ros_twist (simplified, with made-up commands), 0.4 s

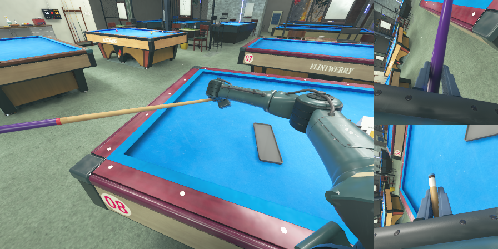R 667 -494 209, 50 -68 -54, -70 5 -71, 11. L 672 410 275, 68 -61 -42, -48 6 -87, 23. Base. Head -24 36. Camera 110 -35 556, 74 -33 -59, -41 -91 0

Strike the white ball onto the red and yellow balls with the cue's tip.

right_twist: {linear: {x: -0.001, y: 0.001, z: -0.001}, angular: {x: 0.00, y: 0.00, z: 0.00}}
right_gripper: {position: 0.001}
left_twist: {linear: {x: 0.000, y: 0.000, z: 0.000}, angular: {x: 0.00, y: 0.00, z: 0.00}}
left_gripper: {position: 0.000}
cmd_vel: {linear: {x: -0.044, y: -0.039}, angular: {z: -0.080}}
head: {pan: 0.00, tilt: 0.00}
